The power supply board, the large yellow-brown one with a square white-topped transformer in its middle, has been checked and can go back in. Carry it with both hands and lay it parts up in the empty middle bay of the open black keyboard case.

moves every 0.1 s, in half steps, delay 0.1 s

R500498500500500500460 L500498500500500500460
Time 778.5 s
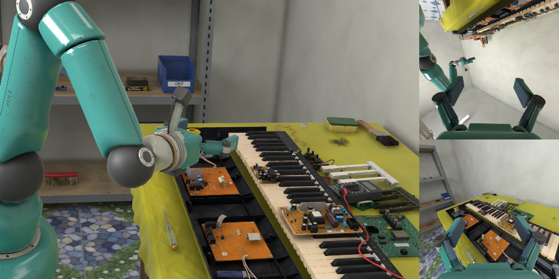C522 R508606521552507585585505447096e440549503 L413621634583510446555480581096e332565625

R513506499497502503460 L513502506505500498460
R535520500493506506460 L536508513514500493460
R559536500491508511460 L562516523523500488460
R578548502486512516460 L583524526529502484460
R587552506484516517470 L596526525533502484460
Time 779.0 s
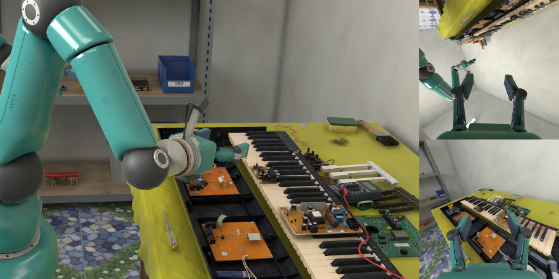C522 R519614521556517581581507442059e444551500 L424624639584511446554464576048e340569631

R590554509484518517500 L600528522533502484471
R589552511484518517500 L601528514534500482500
R589552515483520519500 L604530507534500482500
R587550521483522519500 L605530500534500482500
R586550527484524517500 L605532496534502482500
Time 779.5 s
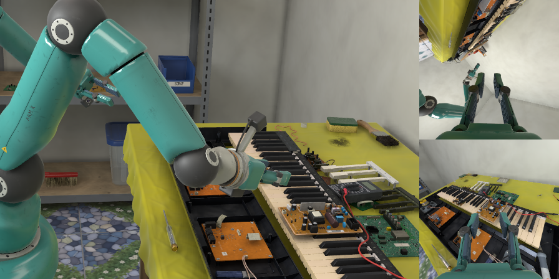C522 R543628525564538567569511429043e455556497 L452632641585514448547435559019e359579636

R583550534484524517500 L603532489533502484500
R581548540486526518500 L604532482533502484500
R574544546486528518500 L601534474533500484500
R564542552483528519500 L600534467533500484500
R555538559483528519500 L596534461531502485500
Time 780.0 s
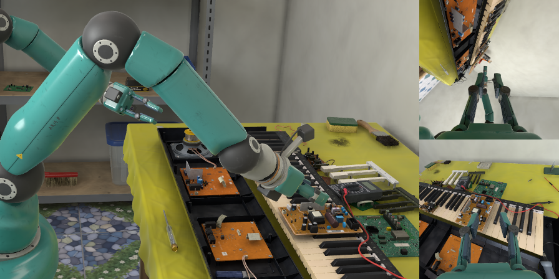C522 R563641536569557546550510414043e468563502 L479642636586517451537414535019e379590634

R545534566486528518500 L594536456531504485500
R531528568486528516500 L588536454531502485500
R519522565485526513500 L580532452528502486500
R509514559488524512500 L566528455525502489500
R502510551491520511500 L553524460521502492500
